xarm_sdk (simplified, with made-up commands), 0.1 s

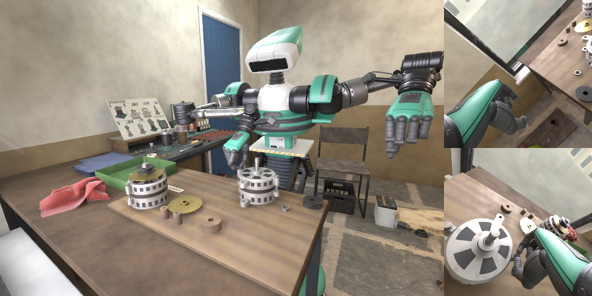R 397 -9 98, -1 2 -100, 97 -24 -1, 1, tips 17 35 106, 18 57 109, 6 45 63, -10 42 56, -22 42 51. L 399 416 221, 0 1 -100, -98 21 0, 19, tips 15 -23 124, 15 -71 125, 6 -44 74, -10 -40 66, -21 -39 60. Base. Camera 1018 361 371, -79 -56 -25, -57 82 -5
right.set_servo_cartesian([396.6, -9.4, 97.8, -179.3, -1.1, 76.2])
right.set_gripper_position(11)
right.move_thumb(16.6, 34.6, 106.2)
right.move_index(18.3, 57.1, 108.8)
right.move_middle(6.4, 44.7, 62.6)
right.move_ring(-10.0, 42.4, 56.1)
right.move_little(-22.0, 42.0, 50.7)
left.set_servo_cartesian([399.1, 415.8, 221.2, 180.0, 0.5, -101.9])
left.set_gripper_position(167)
left.move_thumb(15.1, -23.2, 124.0)
left.move_index(15.2, -70.6, 125.4)
left.move_middle(5.9, -43.6, 74.0)
left.move_ring(-9.9, -39.6, 66.0)
left.move_little(-20.9, -38.7, 59.9)
base.move(0.0, 0.0, 0.0)

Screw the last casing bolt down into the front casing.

right.set_servo_cartesian([397.5, -8.4, 97.5, -179.1, -0.4, 72.2])
right.set_gripper_position(4)
right.move_thumb(20.2, 52.8, 95.2)
right.move_index(22.6, 38.6, 94.5)
right.move_ring(-10.1, 42.6, 55.9)
right.move_little(-21.7, 42.0, 50.6)
left.set_servo_cartesian([399.4, 416.4, 220.8, 179.9, 0.4, -101.9])
left.set_gripper_position(170)
left.move_thumb(14.9, -22.8, 124.3)
left.move_index(15.0, -70.8, 125.3)
left.move_middle(5.8, -43.5, 73.9)
left.move_ring(-10.0, -40.0, 65.4)
left.move_little(-20.6, -38.6, 59.8)
